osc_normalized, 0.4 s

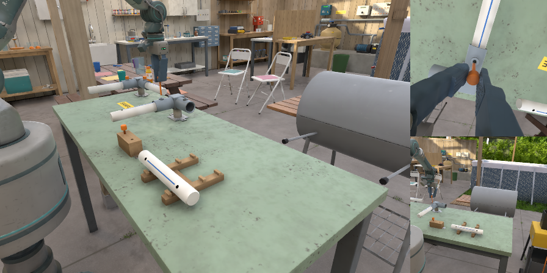R 608 56 182, 0 2 -100, 10 100 2, 18. Base. Camera 35 -884 405, 60 69 -41, 75 -66 -3

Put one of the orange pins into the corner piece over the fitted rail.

[-0.009, 0.002, -0.031, 0.030, -0.037, 0.000, 1.00, 0.000, 0.000, 0.000]
